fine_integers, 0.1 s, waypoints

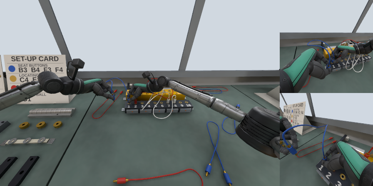R 635 34 75, -25 62 -74, 91 40 3, 3, tips 16 34 125, 16 59 125, 7 45 63, -10 43 56, -22 42 50. L 573 108 150, -1 -69 -72, -100 1 0, 4, tips 16 -31 124, 17 -56 126, 7 -45 63, -10 -43 56, -22 -42 51. Base. Camera 190 -4 431, 82 -4 -58, -4 -100 1
63463,3356,7508,-13472,-20940,-5530,261,1578,3433,12453,1575,5886,12525,654,4504,6292,-985,4285,5576,-2219,4213,5046,57310,10839,14969,17651,-17768,7104,407,1569,-3146,12412,1731,-5577,12568,654,-4530,6288,-972,-4301,5603,-2177,-4200,5089,0,0,0

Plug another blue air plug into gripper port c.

63443,3342,7192,-14157,-21991,-4669,0,1633,4402,12146,1730,4943,12231,648,4457,6317,-994,4301,5565,-2187,4216,5037,57324,10814,14994,17651,-17764,7099,0,1704,-4682,11901,1906,-4061,11952,643,-4385,6398,-1034,-4263,5585,-2140,-4157,5096,-20,51,6
